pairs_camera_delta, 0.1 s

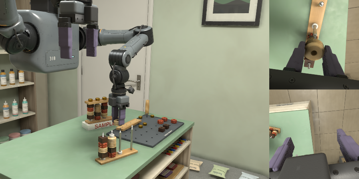R -141 -95 668, -4 98 20, -43 17 -89, 94. L -75 144 1190, -4 98 20, 65 18 -74, 38. Base. Camera 563, 4 -98 -20

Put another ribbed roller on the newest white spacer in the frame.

R: position x=+0 y=+0 z=+0 | L: position x=+10 y=+12 z=+11 rotation rx=+0.0 ry=+0.0 rz=+0.0 grip=-37 | base forward=+0 left=+0 turn_left=+0.0
